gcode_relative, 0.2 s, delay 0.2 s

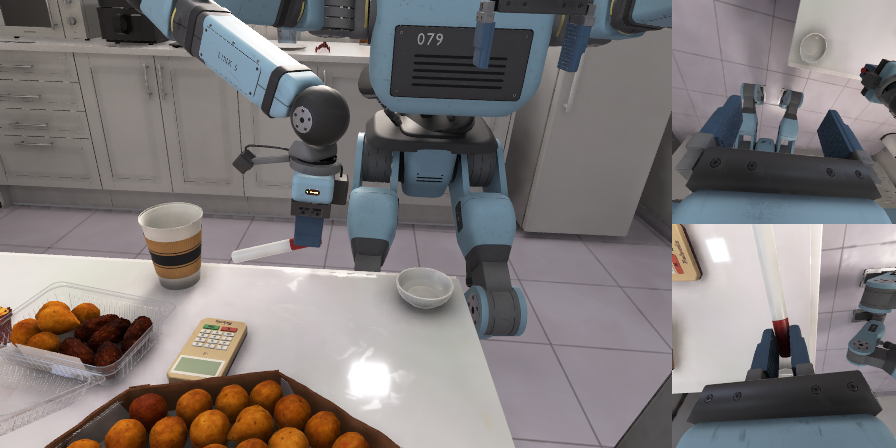R 600 -280 93, 1 -9 -100, -100 -6 0, 17. L 590 -16 345, 0 0 -100, 0 -100 0, 94. Camera 1190 -218 411, -89 -3 -45, -5 100 3

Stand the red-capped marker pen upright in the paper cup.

T1 G91 G1 X-0.1 Y-13.0 Z27.9 A7.5 B1.1 C1.8 S0.0
T2 G91 G1 X0.0 Y-0.2 Z0.0
